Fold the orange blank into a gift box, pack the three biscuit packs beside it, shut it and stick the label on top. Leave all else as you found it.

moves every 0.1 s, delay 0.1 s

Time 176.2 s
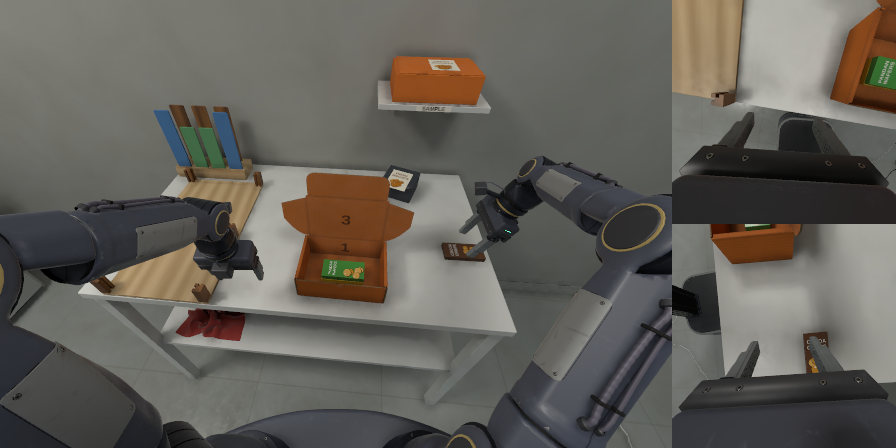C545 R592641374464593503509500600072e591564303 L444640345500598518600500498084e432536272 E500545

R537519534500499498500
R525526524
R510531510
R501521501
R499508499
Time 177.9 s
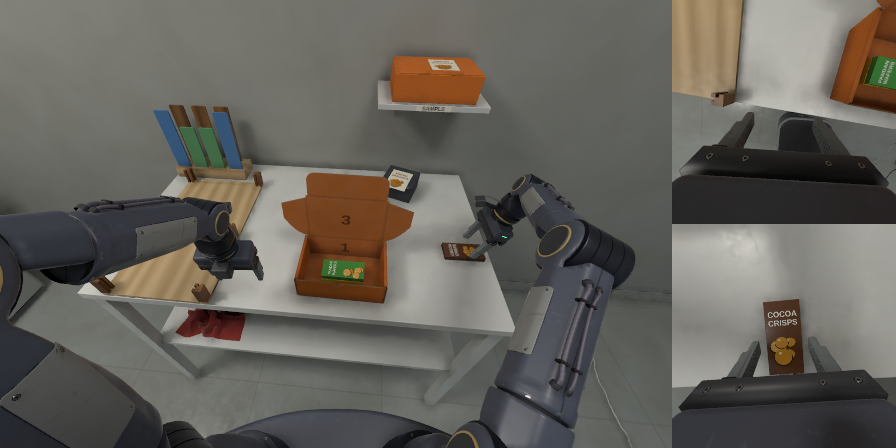C545 R602667387465594503508500600069e595586316 L444640345500598518600500498084e432536272 E500545

R494516500
R497506500
hold
R499500498500500500497
hold
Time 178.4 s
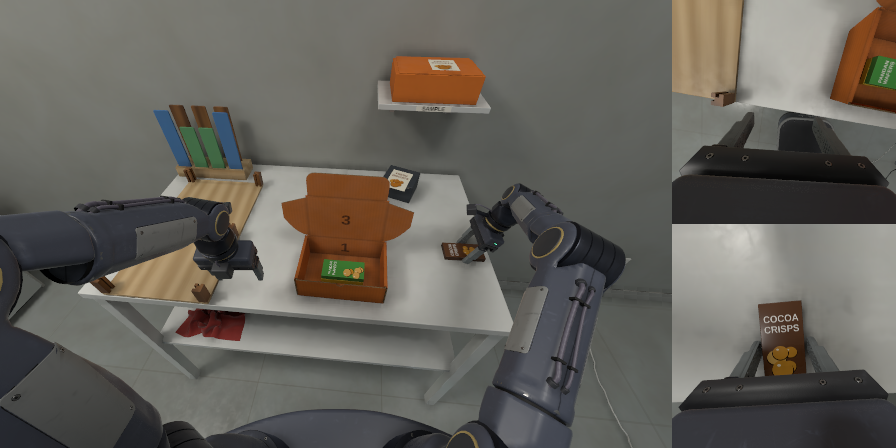C545 R600672387466594503508500600062e594588317 L444640345500598518600500498084e432536272 E500545

R499500499500500500497
hold
R499500499500500500497
hold
R499500499500500501497
hold
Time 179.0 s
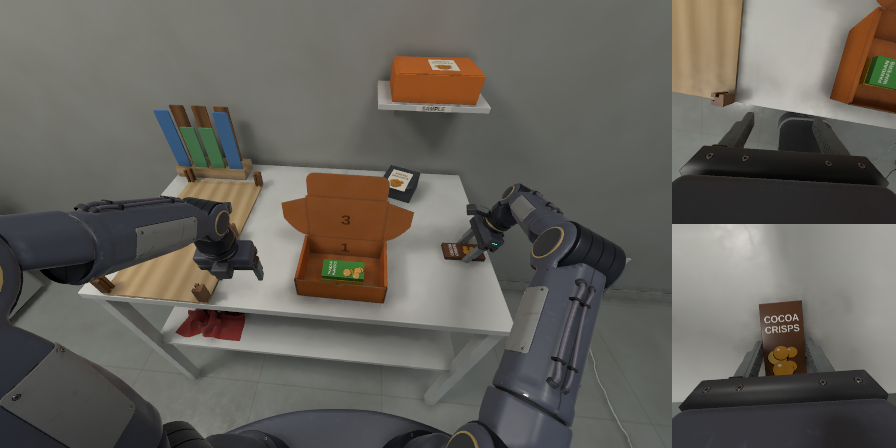C545 R600672387466594503508500600057e594588317 L444640345500598518600500498084e432536272 E500545

R499499499500500500497
R499495499
R500486499
R502470499500500500497
R503459499
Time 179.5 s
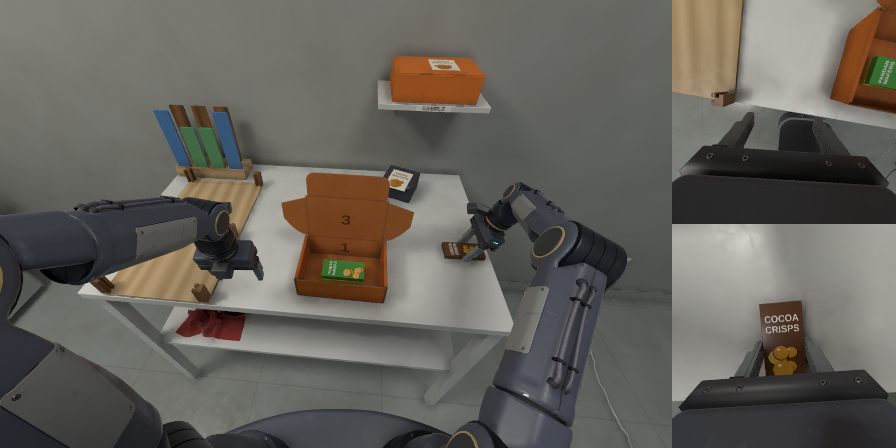C545 R600670387466594503508500600056e594587317 L444640345500598518600500498084e432536272 E500545

R502469499
R500489499
hold
hold
R500488499
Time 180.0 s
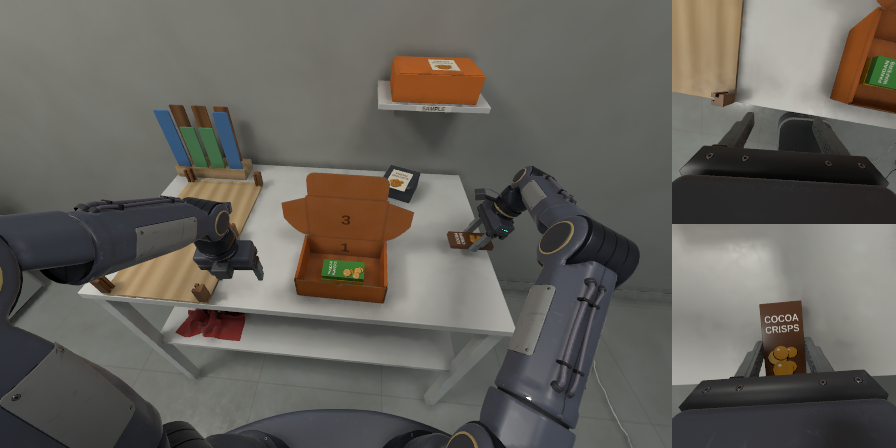C545 R601658387466594503508500600056e594582315 L444640345500598518600500498084e432536272 E500545

R500475498
R498457495
R494446489
R481450477e489457476
R468463466
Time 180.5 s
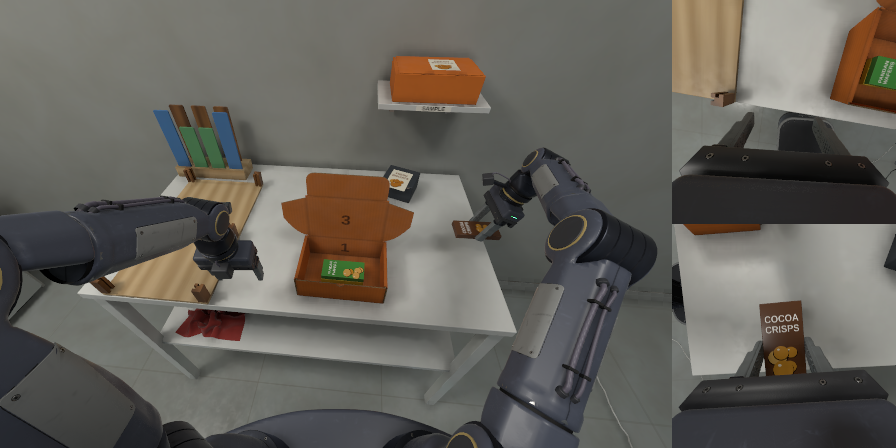C545 R599640384466594503509500600056e591569308 L444640345500598518600500498084e432536272 E500545

R460472459
R458477457500501500500
R456479456
R455480458
R450488467
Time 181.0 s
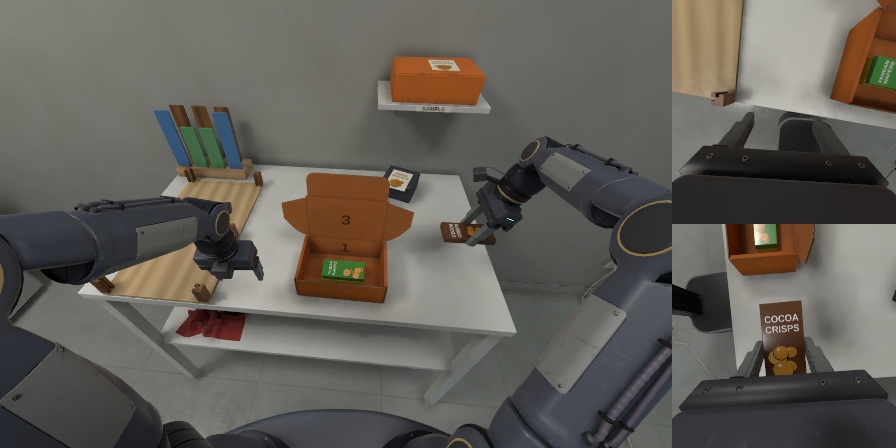C545 R578626363466594504510500600056e584547285 L444640345500598518600500498084e432536272 E500545

R444496478
R441507492500501501500
R441515503
R440519508
R441520509
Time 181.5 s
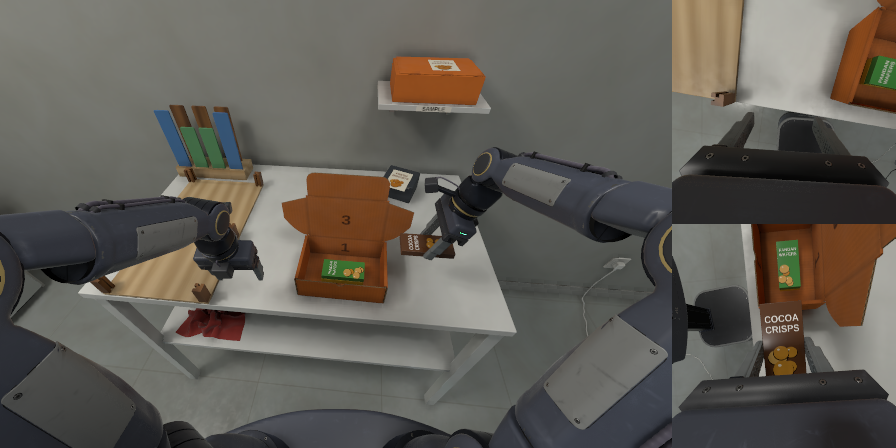C545 R547629358466594504511500599056e577544285 L444640345500598518600500498084e432536273 E500545

R440520509500501500500
R441519509
R442522509
R447528510
R458540511
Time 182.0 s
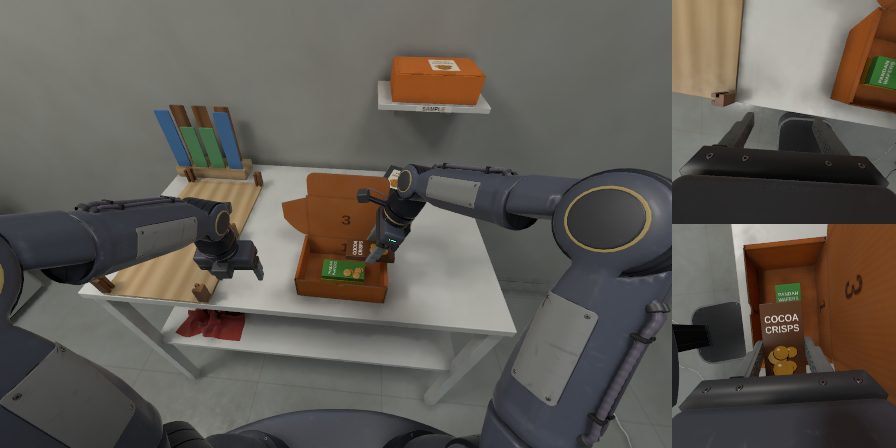C545 R519639362466594504512500599056e568548297 L444640345500598518600500498084e432536272 E500545

R473547510
R487541506
R496527503
R501517500
R501512499500500500516
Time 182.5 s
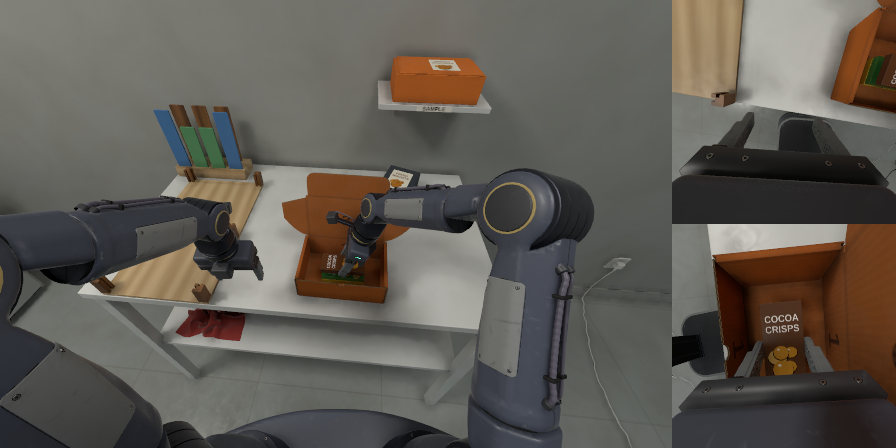C545 R505660367466594504512500599056e559557311 L444640345501598518600500498084e432536272 E500545

R501505500
hold
R501500499
hold
hold
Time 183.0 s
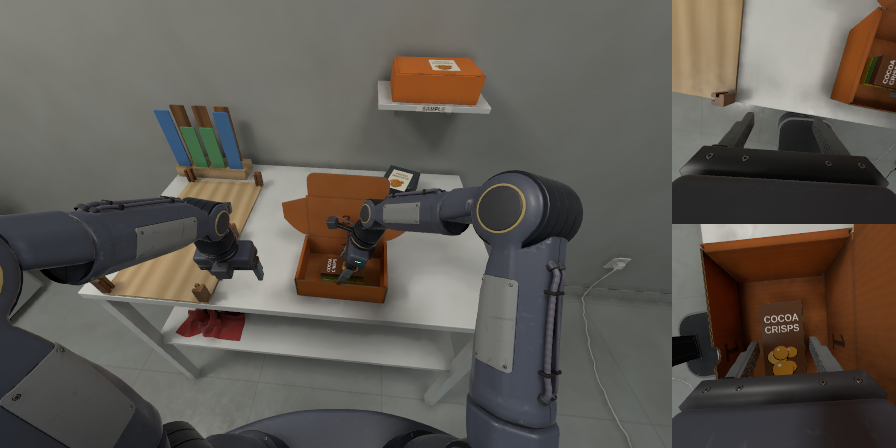C545 R505663367466594504512500599072e559559313 L444640345501598518600500498084e432536272 E500545

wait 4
R501499500
hold
R501500499
hold
hold
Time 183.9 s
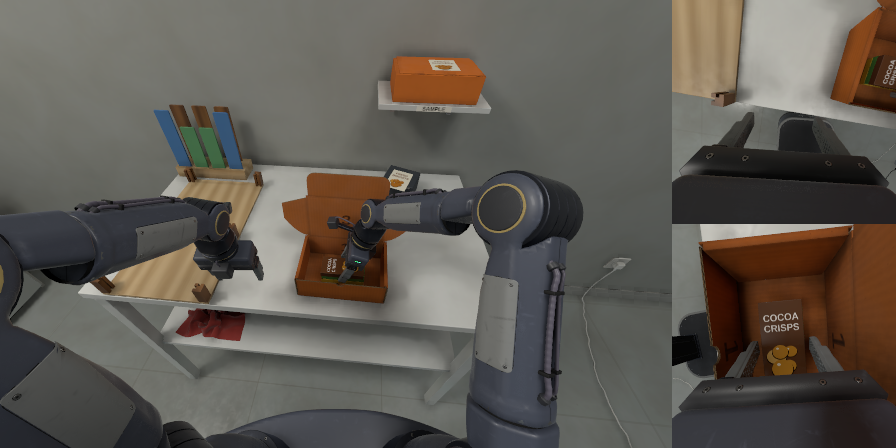C545 R506663367466594504512500599072e559559313 L444640345501598518600500498084e432536272 E500545

R501488499e498494494 L498498516503513497490
R504476499 L497497534505527494481
R512460498 L495496542506533493500
R522451496500500500496 L496495541506533493472
R540455493500501496500 L500493538507533493500
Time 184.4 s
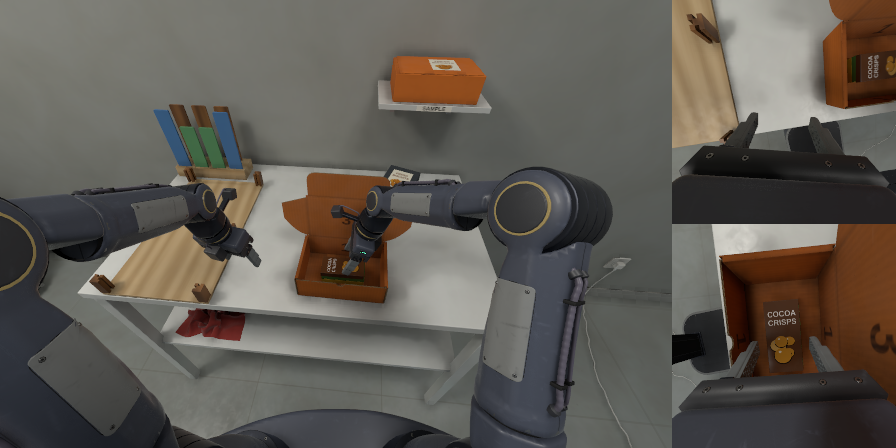C545 R511648366466594504512500599072e562552304 L443639361519596521590492457059e428541282 E500545

R556465491500501492488 L504491536507533492487
R565475489500500491500 L510486533507533492500
R567480488499500493481 L516482530507533493491
R565482487 L521479528507533493500
R563482487500501500492 L524478527506533493491
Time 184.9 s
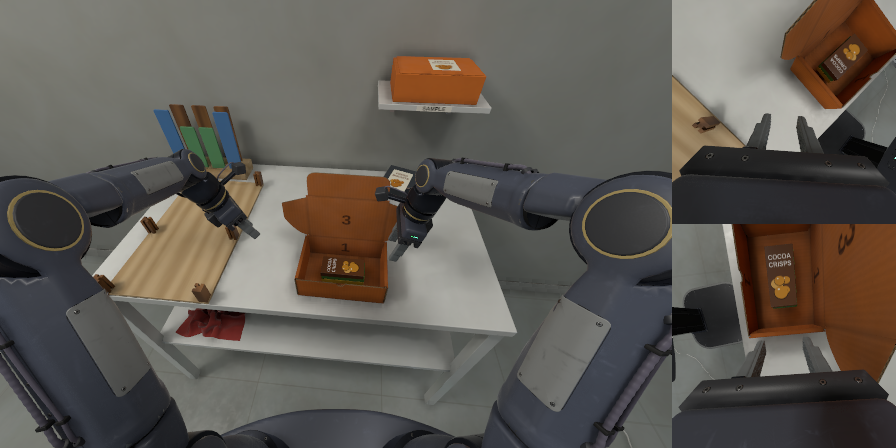C545 R540635361477597504513499599053e571545291 L448632378540590514553490416037e423548295 E500545

R559480486500501504500 L524478527506533493500
R550480490500500508489 L522478526506531493494
R538479505500500512500 L518481522506527493500
R519480523500500515492 L514486516504520495500
R494484540500500517500 L507492508502511497500
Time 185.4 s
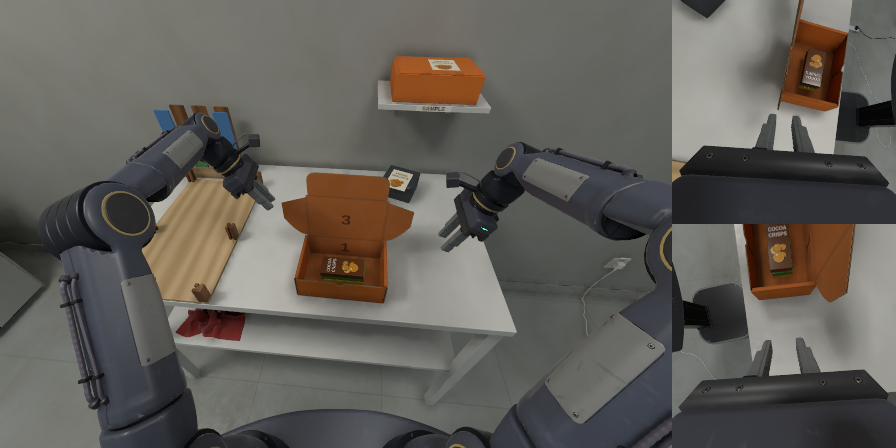C545 R565624360464593505514500599027e581544281 L459621391555584496499496400022e425564314 E500545

R475489550500499518496 L503497502
R472494546500499513500 L499499499501500500500
R482497533500500506500
R491498517
hold
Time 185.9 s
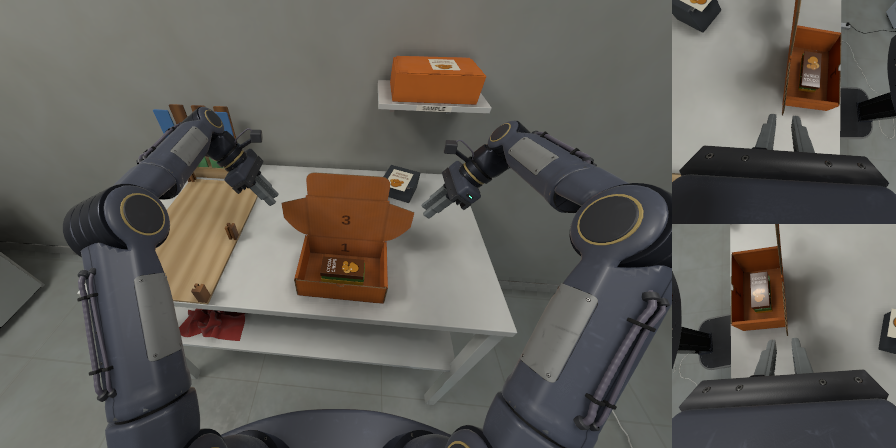C545 R557620381444583504512503599022e583557301 L460620392555583493492497400022e426568317 E500545

R499500500501501500500
hold
L500499499
R499501499 L501501499
R493509499500499500500e495501505 L507509499500503500500
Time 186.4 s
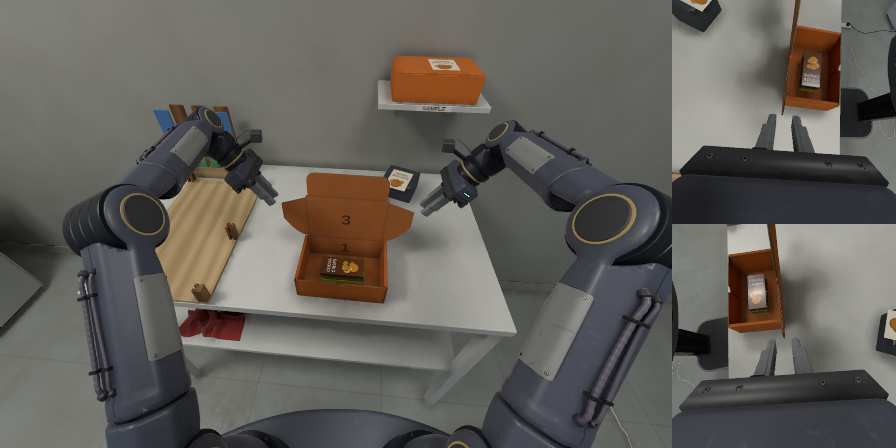C545 R557621382444583505513503599022e583557301 L460620392555583494493497400022e426568317 E500545

R487517500500498500492 L513517500500505500492
R486519500 L514520500
R488517500500500500500 L512518498
R492511499 L508511497500500500494
R495505498500501500494 L504505497500499500500
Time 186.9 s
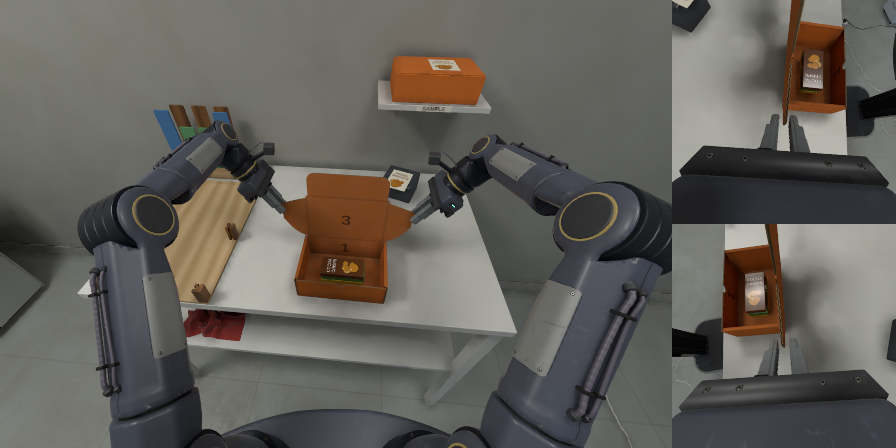C545 R551629382444583504512503599014e581558304 L466629392555583491488497401008e428570320 E500545

R497502495500507500500 L501501494500493500497
R498499491501515500497 L500499490501486500500
R496498485503523499500 L500499484503477500497
R494499481505528499497 L501499480505472499500
R491501478508531500500 L503501476508469498500
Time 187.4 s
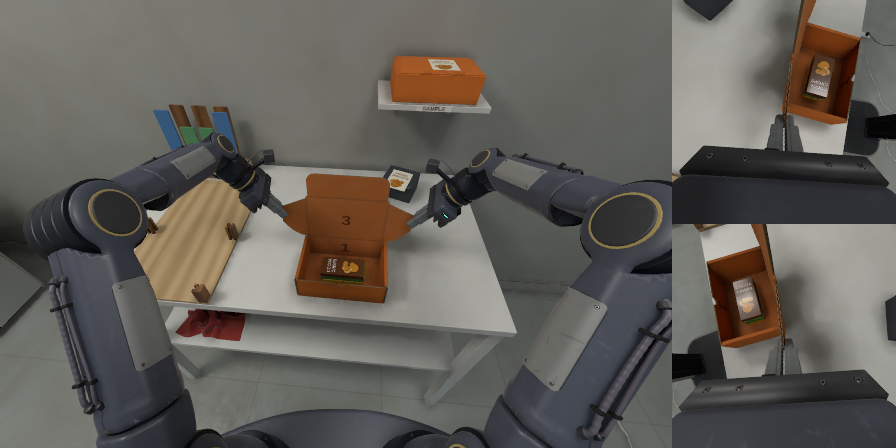C545 R549630378448583521537500593003e581552296 L467630387555583508514500401002e425561311 E500545

R489503477510533501500 L506503475510468497500
R488504477511533502500 L508505475510468495500
R486506479511532503500 L510506477510468494500
R486507483510529504500 L510506480509471494500
R487505488507524504500 L510505485506476494500
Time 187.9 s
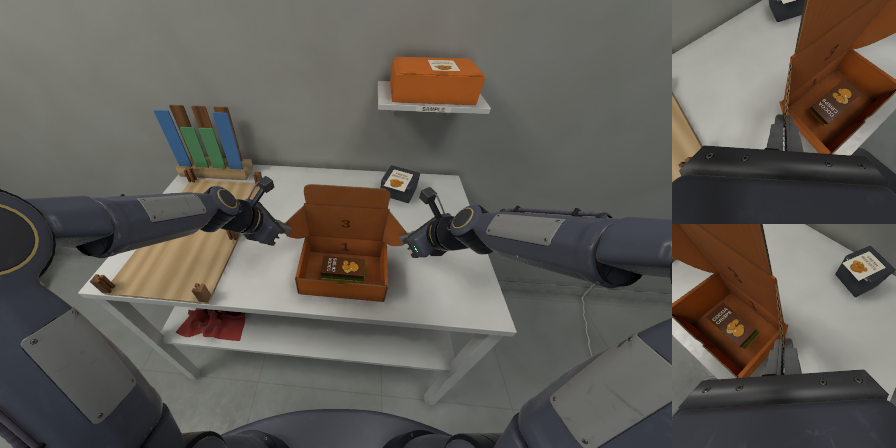C545 R542633366473572564586488550002e575539273 L470633375541572556572513431002e423543284 E500545

R488503492504520504500 L509504490503480495500
R489501495503518504500e470494501 L509502492502482495500
R489501495503518505500e473496502 L510502492502482495500e521494499
R487502495503524506500e463497504 L514502492502477493500e529495501
R484502496503528507500e452498505 L516502492502473492500e535496503
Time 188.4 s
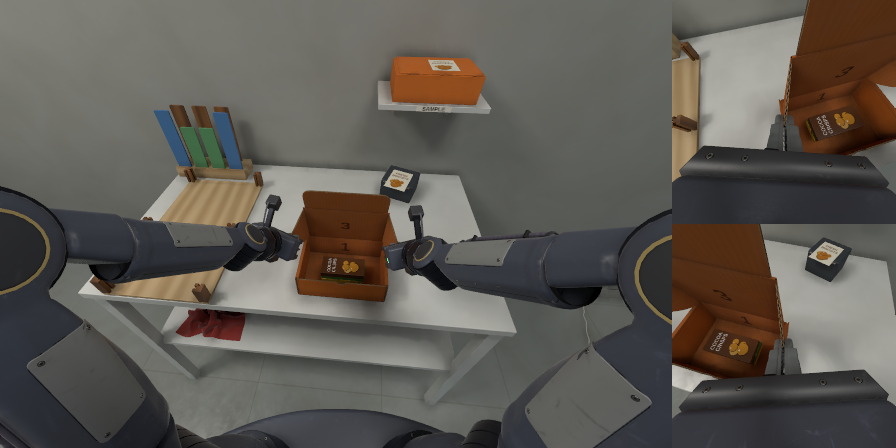C545 R536635363495566575599494512002e557535273 L475635371522566572594507465002e436539282 E500545

R485501497504526507500e455501505 L515502494502474492500
R489502498505520505500 L511503495503479493500
R495506495509511502500 L505508493508489496500
R499511492514503499500 L500512491514498498500
R500515491518500497500 L498515491518501499500
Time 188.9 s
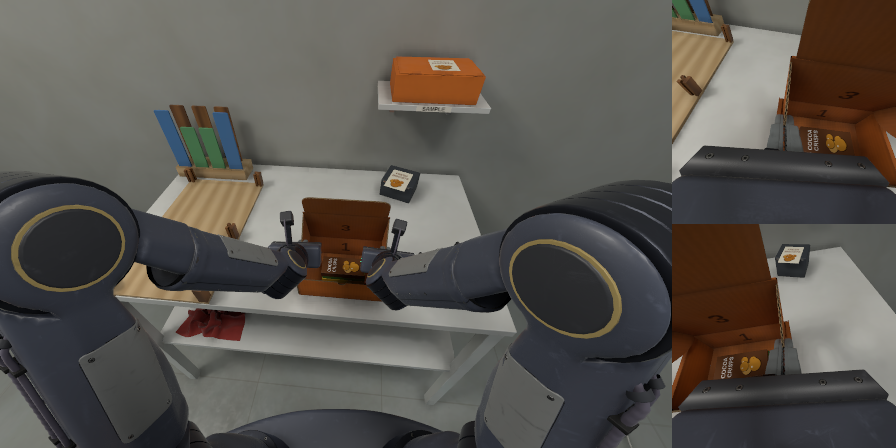C545 R532638361513555583599502483002e541537279 L480638367506555584600498494002e446540288 E500545

R499516491521500497500 L498517491520501498500
R499516492520501497500 L500518492520500498500
R499515493519501498500 L501517493518500498500
R500513495516500498500 L501514495515500498500
R500510496512500498500 L501512496512500499500
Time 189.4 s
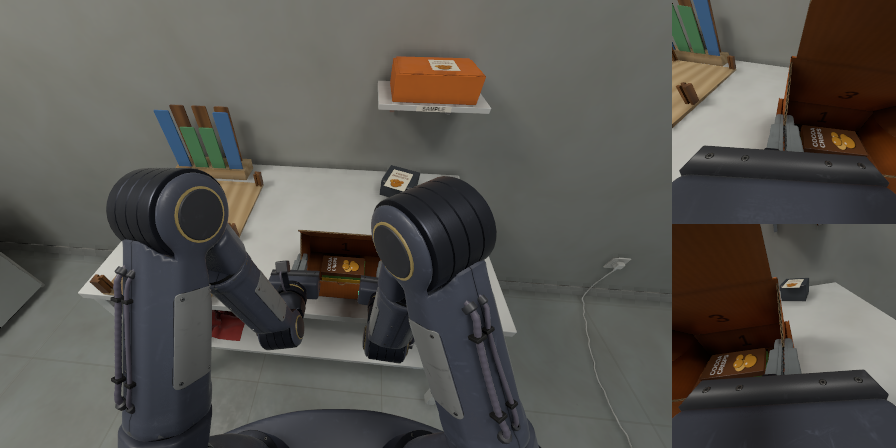C545 R531646357514526596599504484002e523550296 L479645364508526596600497492002e455552307 E500545

R500505497507500499500 L501507497507500499500
hold
hold
hold
L500500499500500500512
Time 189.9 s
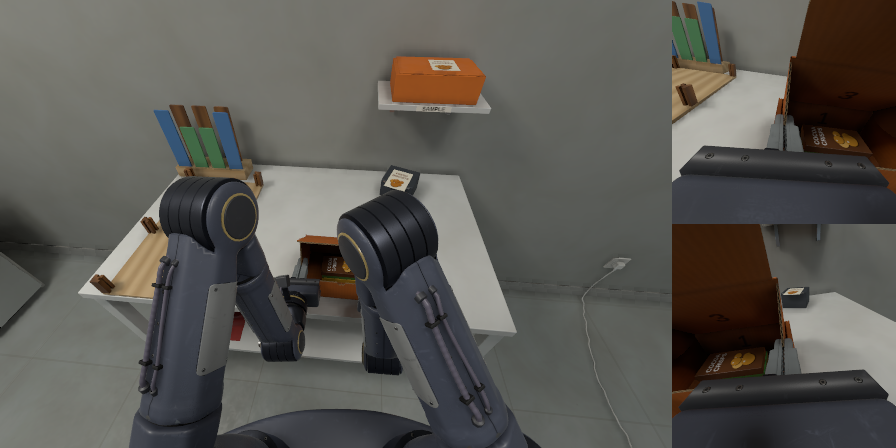C545 R531648357514518597599504485002e514560303 L479648363508517598600496492002e461561315 E500545

hold
hold
L501500499
hold
hold
hold
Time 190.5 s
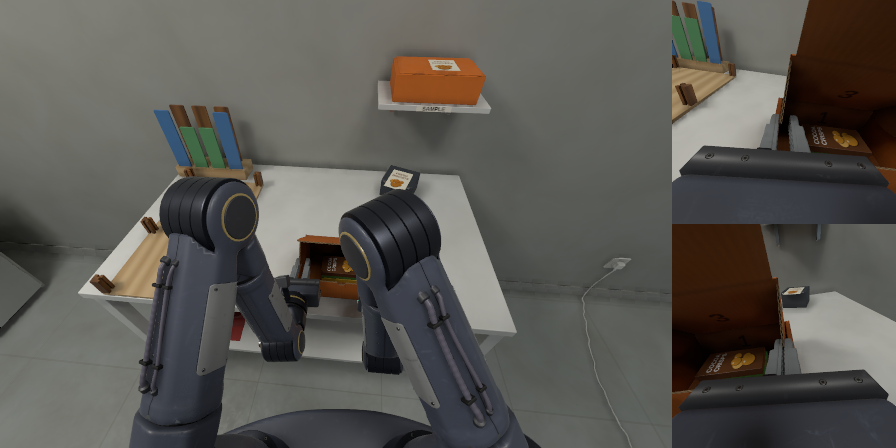C545 R531648357514518597599504485002e515559303 L479648363508517598600496492014e461561315 E500545

L499499495500501501500
L497497488500503502500
L496496481501503502500
L495496478
L488496486500503500500
L477496499498507499513
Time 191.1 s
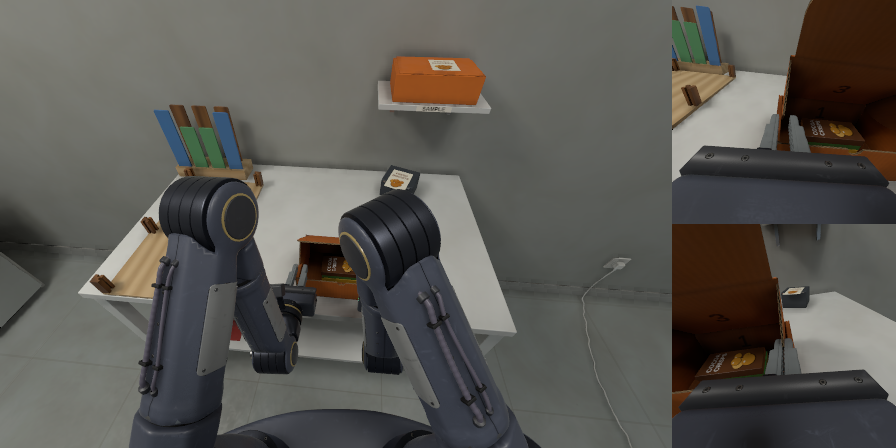C545 R531648357514518597599504485002e515560303 L477646355512517598599498488014e459561315 E500545

L474494507493509498500
L483489509485509499500
L490484509480508499500
L492482507479507499500
L492485505482505500511
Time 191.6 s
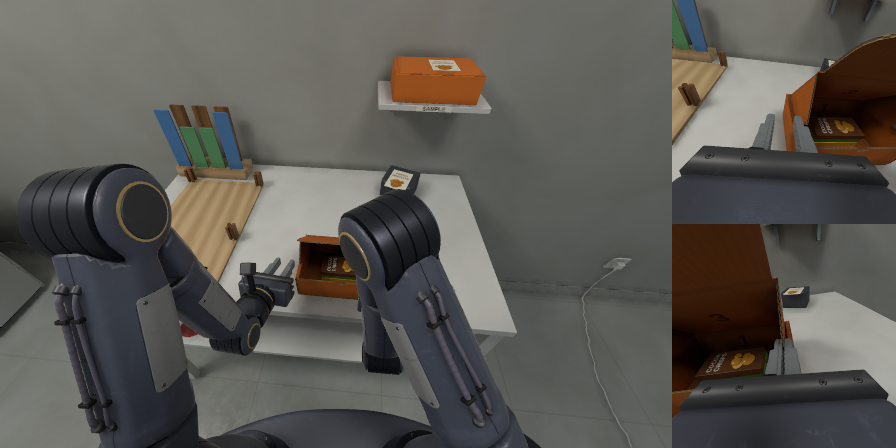C545 R531648357514518597599504485002e515560303 L468641360527538589596491475027e436542290 E500545

L495490503488503500500
L498494502492502500500
L498495501493501500500
L499495501493501500500
L498495501494501500500
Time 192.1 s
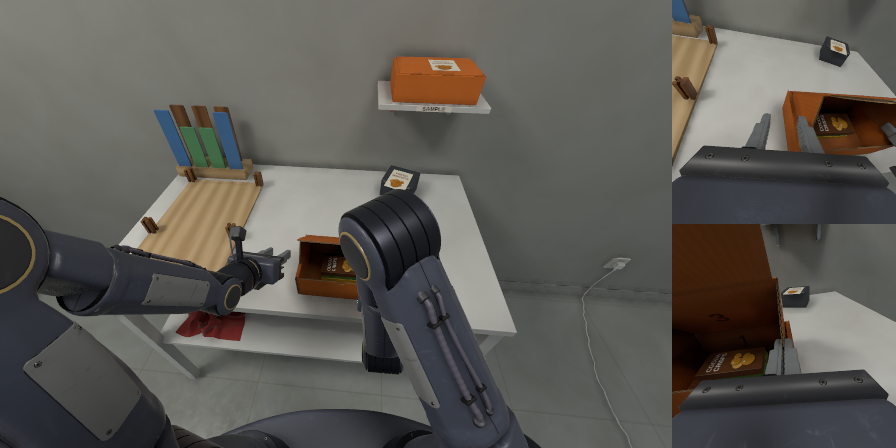C545 R531648357514518597599504485002e515560303 L466637362531554578595486472038e429538277 E500545

L499494501494502500500
L499495501494502499500
L498494501494501500500
L499496501493501500500
L500495501493502499500
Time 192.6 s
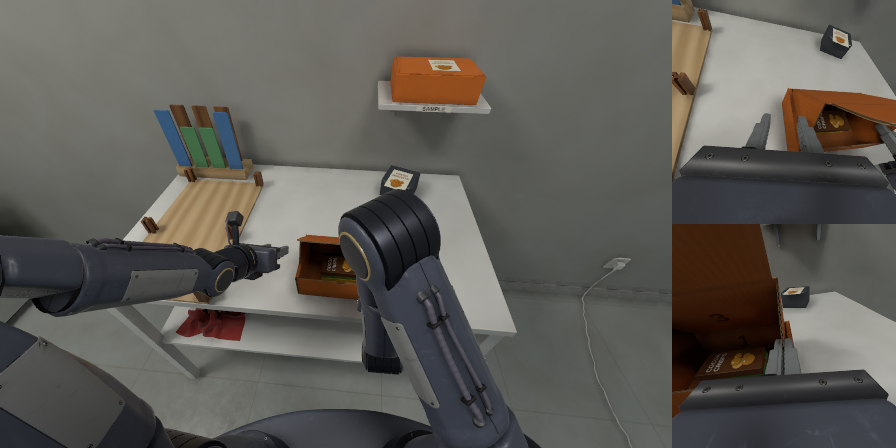C545 R531648357514518597599504485002e515560303 L464635363533562572594483472038e425539274 E500545

L497495501494501500500
L497496502495501501500
L499495502494501500500e472514502
L496491503493501500510e466518501
L493483505488503502500e468519504
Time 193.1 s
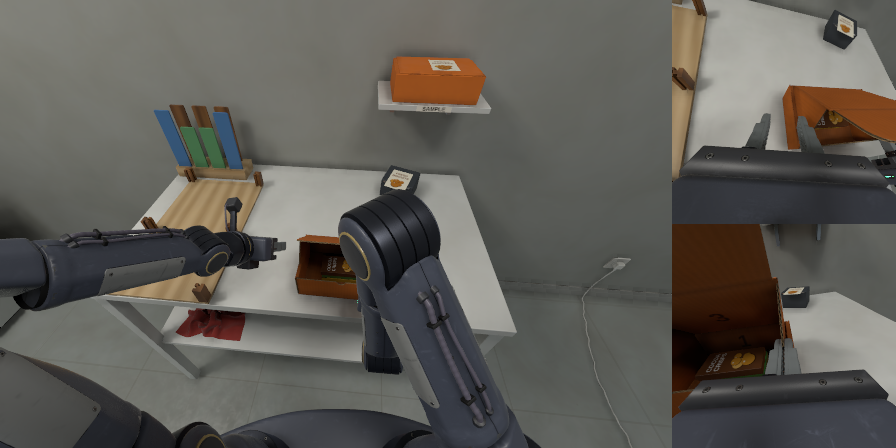C545 R531648357514518597599504485002e515559303 L463632364534571562594479472038e409545273 E500545

L494479506482506502500e480516511
L497477505479508502510e493511519
L505479503484516508500e500510525
L513483501493527515500e503511530
L519487500499535519500e507511533
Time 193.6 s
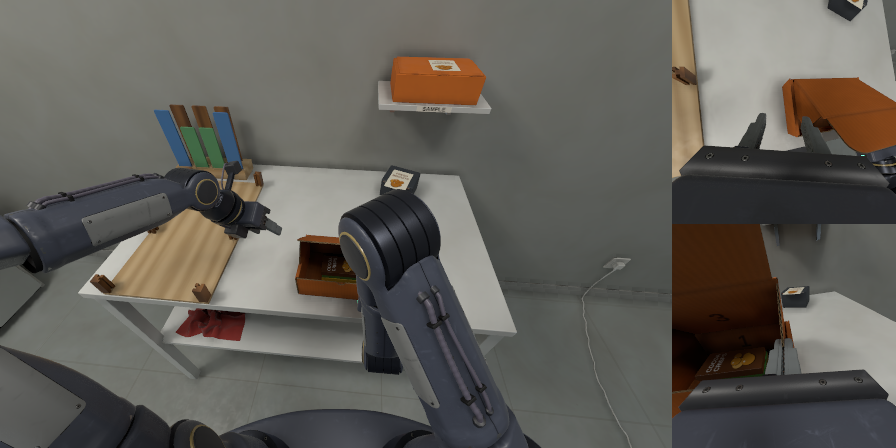C545 R531648357514518597599504485002e515559303 L462621367534588533590480460050e405552283 E500545

L521489500502537521500
L521490499502538523500
L521490499501539524500
L522490500500541522500
L522490500499541518500
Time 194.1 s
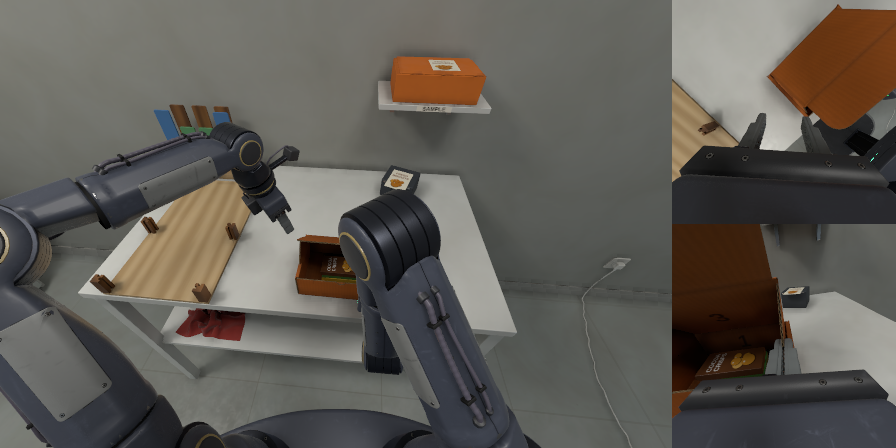C545 R531648357514518597599504485002e515559303 L472616368513598517544509410050e415556300 E500545

L529492496498538513500
L540493491498532510500e528510526
L546496487499520506500
L546498485500508503500
L530505483503501500500
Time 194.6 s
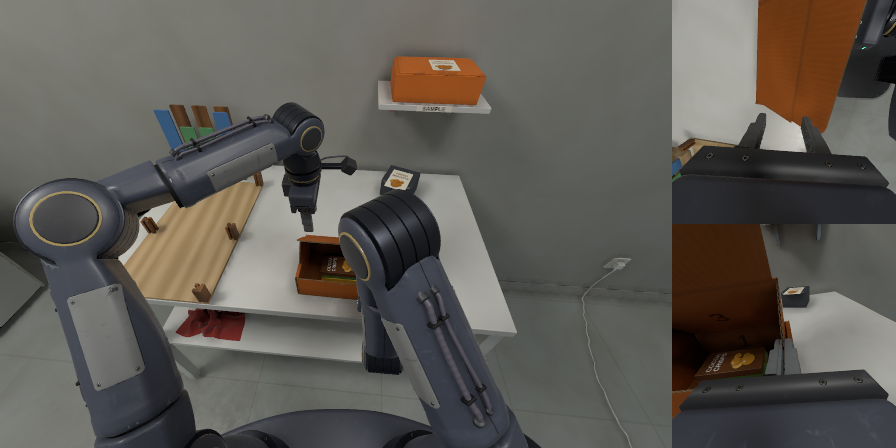C545 R531648357514518597599503485002e515559303 L491613364501599510488510401050e430559311 E500545

L512512483507500499500
L500516485511500498500
L498517488512500498500
L498519493513500499500
L499520498514500499500
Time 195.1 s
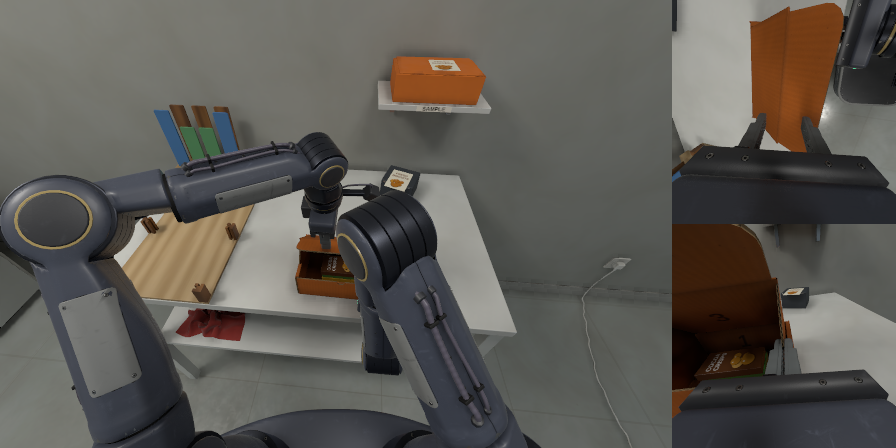C545 R531648357515517597599503485002e514560303 L496619357503597524488524404050e426555306 E500545

L500520500513499498500e494497494
L500520499511499498500
L500519501508500499500
L501517504505500500496
L501514507501500500500
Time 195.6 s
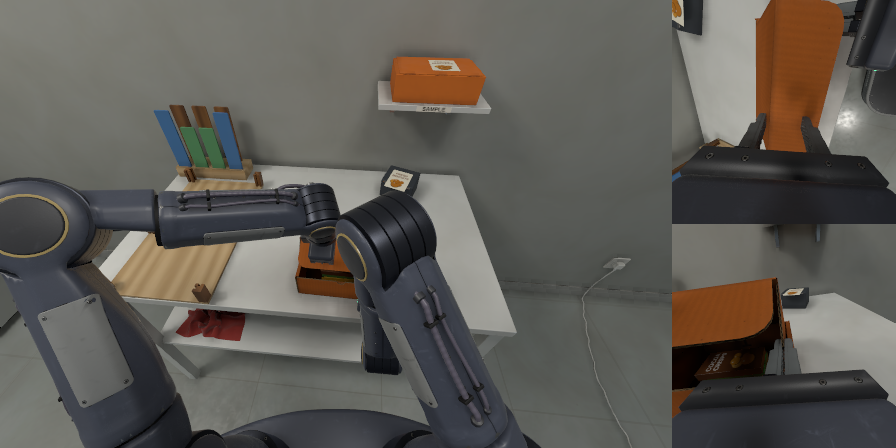C545 R531648357515517597599503484002e514560303 L496629357505589544489545411050e424554303 E500545

L501513510499500500490
L501511512
L501510513498500500479
L500511511499499500500
L499513511500499500485
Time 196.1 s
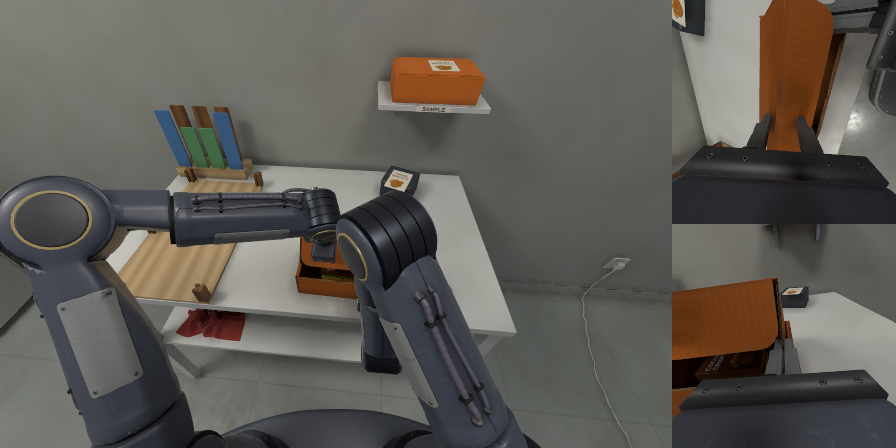C545 R531649357515518597599503484002e514561304 L497632362506589545489545412033e425556306 E500545

L499511511506499499500
L499511509512499499500
L499509506511500499500
hold
hold
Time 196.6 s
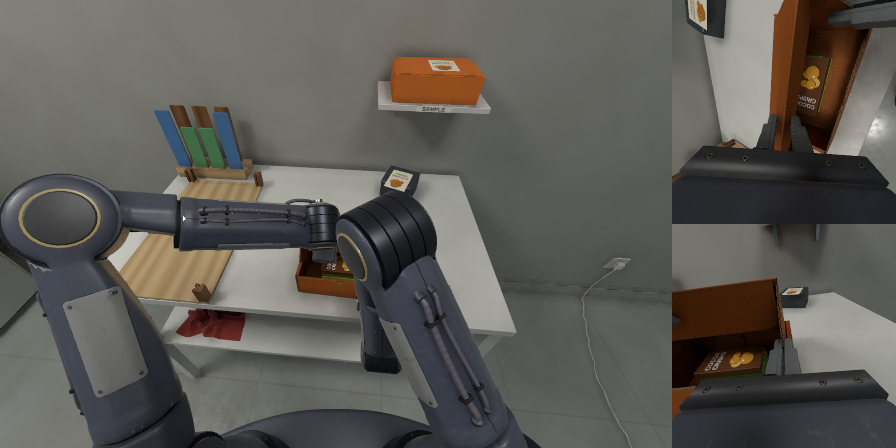C545 R531648357515518597599503484002e514560304 L498634367507581558489558419020e427555306 E500545

hold
R499498499501499501512
hold
hold
hold
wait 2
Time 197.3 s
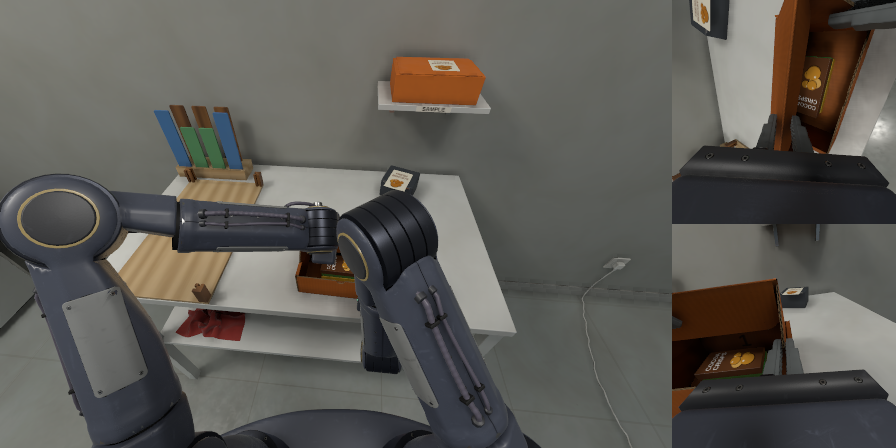C545 R531648357515518597599504484014e514560303 L497635367507581558490559420020e427555306 E500545

R501500498
R501499494500500499500
R501498489500500498500
R500496483500500498500
R500496478500501499503
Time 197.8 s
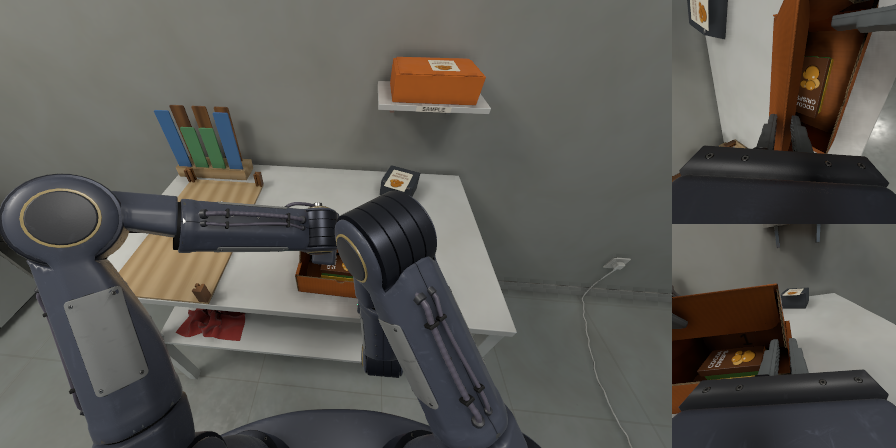C545 R531648355515517597599502485014e514560303 L497635367507581558490558420020e427555306 E500545

R512496483499503499500 L499505499503499499500e499503502
R531497492498505499509 L499509496508499499500e500502502
R544494502493505500500 L498513494512499499500
R548489508487503501506 L498515492515499498508
R548484511483500500500e573450459 L498515492516500498500
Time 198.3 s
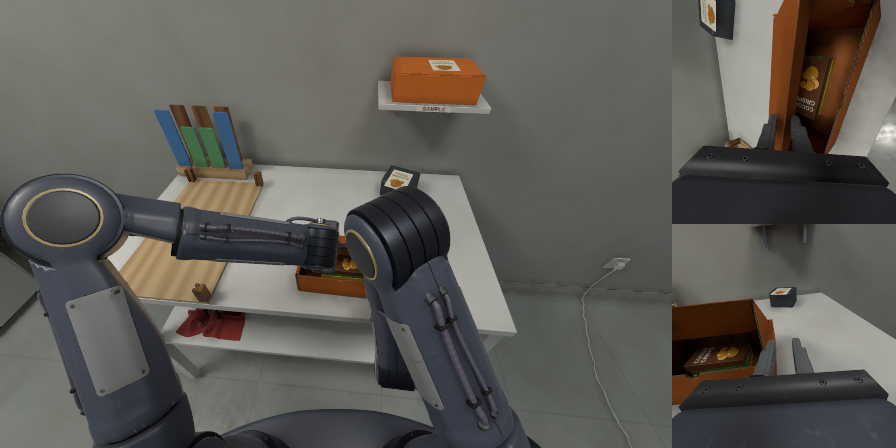C545 R544645350521524595598500479029e527550299 L497638365508573568491569428020e428555307 E500545

R548480514482499497500 L499515493516500498500
R543476517484498493500 L499514493506500499530
R540472521487498488500 L499514494487501502500
R535469524489498483500 L498512495472501504527e488500496
R529469527490498481500 L498508493466501504500e485508502
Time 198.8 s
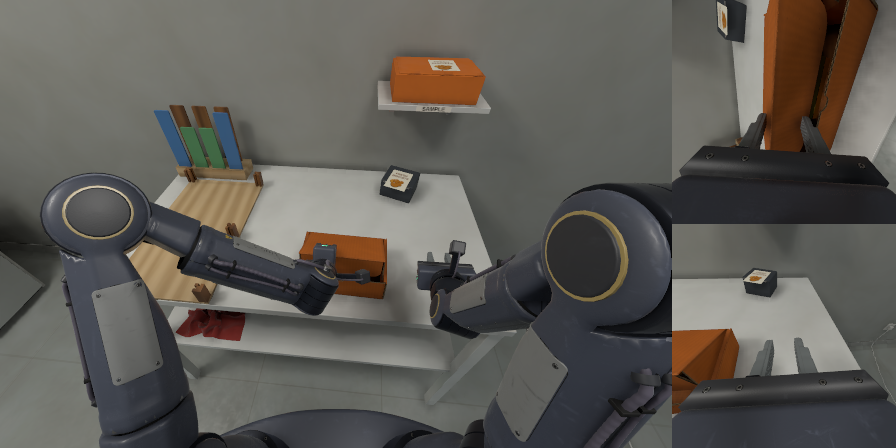C545 R566634358523546586597485482029e552536276 L496645362509567574491574434050e430558310 E500545

R525471528492498481500 L498505490465501504500e489515510
R518477522494499485500e465502503 L499503489472501503500
R508488509e467503505 L500501493486500501500
R501496500500500498500e472504504 L500501496
Re476505505
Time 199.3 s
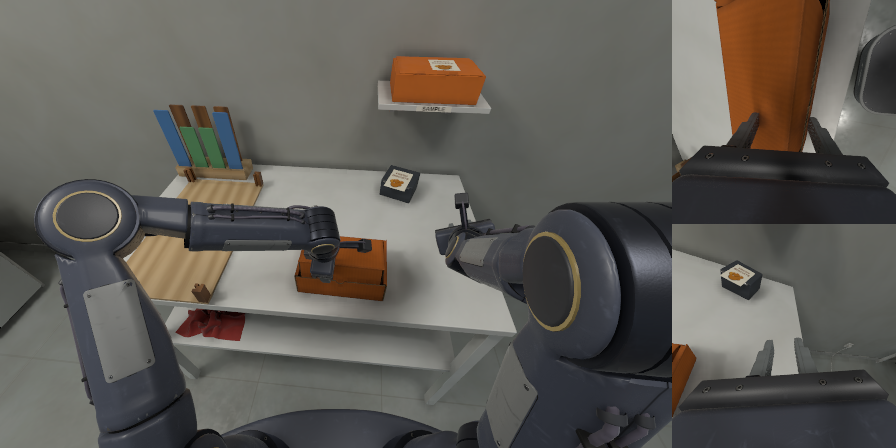C545 R577622369533550580590458489029e542535271 L496647358505594534487535407070e425562312 E500545

R500500499e478506505
Re479506505
Re480506505
Re481506505
R499499507498499496500e477510511 L499501498495500501504
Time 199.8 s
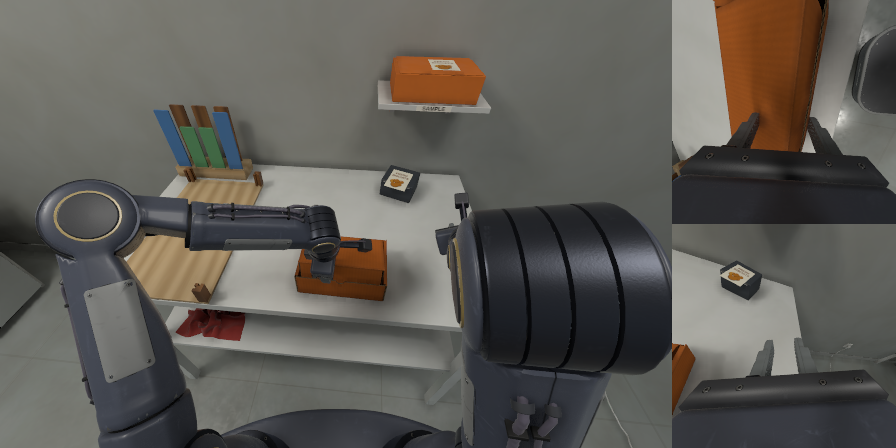C545 R577622369533549581590458489029e530538274 L496647358505594534487534407070e425562313 E500545

R498497528494497486500e468519525 L499503494484500503500
R494499546491495478500e463529537 L499506491476500503500
R485509552490493477500e461538541 L499509492477500503500
R477516551490493479500 L499512494483500502500
R474518549491492481500 L499514496492500501500
